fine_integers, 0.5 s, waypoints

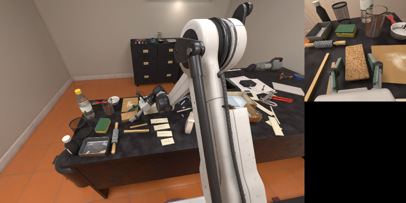R 616 259 775, -11 81 -57, 99 13 0, 79. Base. Camera 64 188 1338, 76 -11 -64, -14 -99 0
61559,25905,77501,-15126,-17266,-7869,7880,0,0,0

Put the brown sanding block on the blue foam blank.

61587,25911,77259,-15141,-17288,-7844,4685,0,0,0
